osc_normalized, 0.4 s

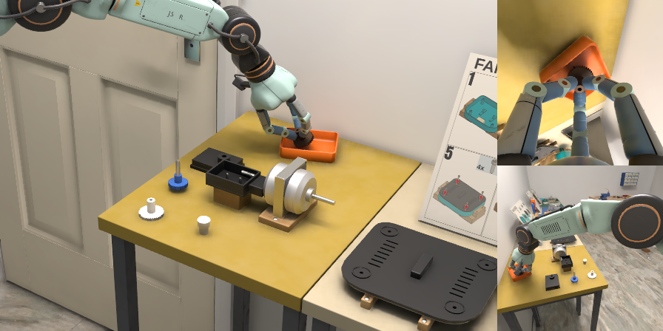R 383 712 897, 26 45 -86, 39 76 51, 8, tips 0 -13 146, 10 6 146, -11 6 146. Camera 1320 -379 1650, -60 62 -50, 70 71 3

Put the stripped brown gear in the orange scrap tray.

[0.005, 0.002, -0.072, 0.000, 0.000, 0.000, 1.00, 0.000, 0.000, 0.000, -0.001, -0.009, -0.006, 0.009, 0.000, -0.005]
